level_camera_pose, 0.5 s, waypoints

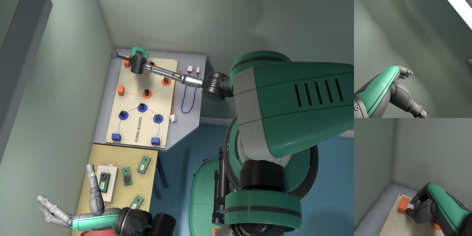R -267 1399 909, -33 94 11, 20 -5 98, 2, tips 17 35 124, 16 58 125, 6 46 63, -10 43 55, -22 42 51. L -264 738 179, -58 -2 82, 82 0 58, 96, tips 15 12 123, 21 -106 124, 4 -106 125, -13 -107 122, -28 -104 102. Base. Camera 1440, -4 91 41, 100 4 0
R433850477467594511520495598002t500500500i500500500m500500500r500500500l500500500 L434685295442498582582500558096t500500500i500500500m500500500r500500500l500500500 B500500500

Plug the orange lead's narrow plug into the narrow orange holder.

R433850477467594511520495598007t500496500i500504500m500499500l501499501 L434684295442498582582500558096
